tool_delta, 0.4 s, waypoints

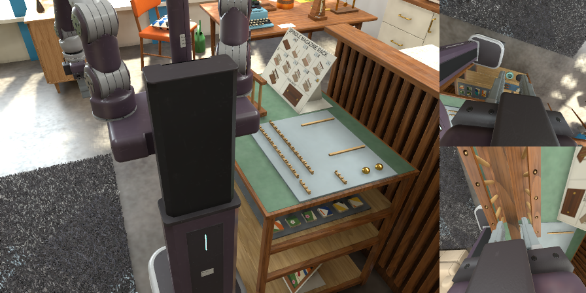R 76 639 1442, 0 100 0, 89 0 45, 38. L -481 609 1093, 0 100 0, -44 0 90, 34. Base. Camera 908, 0 62 79, 100 1 0

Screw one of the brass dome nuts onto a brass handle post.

R418514475500499509500 L501499500
